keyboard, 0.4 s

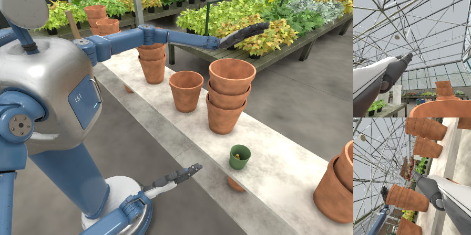R -53 711 500, 15 -35 92, 99 10 -12, 40, tips 79 147 105, 38 200 143, 6 218 145, -25 206 138, -55 171 125. L 386 430 995, 49 32 -81, -52 85 2, 42, tips 79 -147 106, 38 -204 137, 6 -218 145, -25 -205 138, -57 -175 121. Camera 1863, -2 68 73, 100 3 0

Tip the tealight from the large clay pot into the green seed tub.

R> s1 x1 L> a46 f59 w61 k10 e8 j12
